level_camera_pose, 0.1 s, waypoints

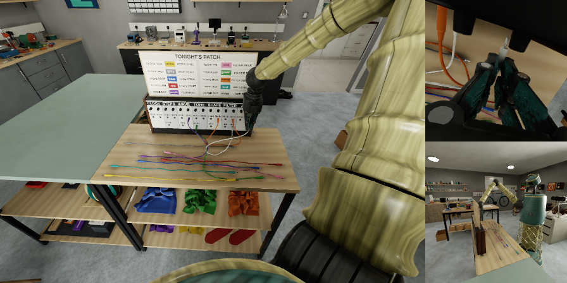R 177 502 714, 0 100 0, 100 0 -5, 8. Base. Head -37 40. Camera 622, 0 65 76, 100 0 0
R544626428500600500600500495008 B500500500 E500500

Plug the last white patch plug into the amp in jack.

R544625429500600500600500495000
